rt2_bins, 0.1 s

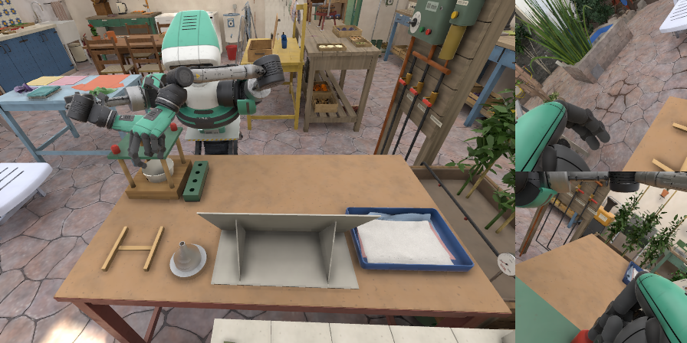R 463 -93 261, -14 28 -95, -15 94 30, 0, tips 21 43 80, 18 45 123, 6 44 75, -10 40 66, -22 38 59. L 650 -20 326, 18 -12 -98, -84 49 -21, 43, tips 15 -18 124, 24 -76 126, 6 -76 126, -10 -40 66, -22 -40 59. Base. Camera 1163 283 696, -77 -3 -63, -2 100 -3

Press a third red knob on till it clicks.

0 128 128 128 128 128 128 255 128 128 128 128 128 128 128 128 128 128 128 128 128 128 128 128 128 128 128 128 128 143 128 128 128 128 128 128 128 128 128 128 128 128 128 128 128 128 128 128
